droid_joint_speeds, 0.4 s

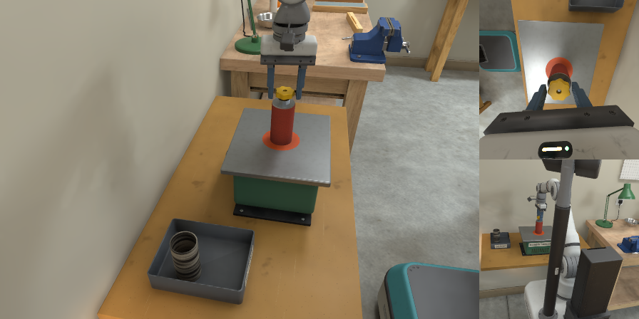R joints 0 39 71 0 70 85, 700 0 277, 0 0 -100, 100 9 0, 50. Torso joints 492. Camera 680 694 632, 14 -77 -62, -99 -17 -1

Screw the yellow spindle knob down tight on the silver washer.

[0.00, 0.00, 0.00, 0.00, 0.00, -2.09, 0.54, 0.000]
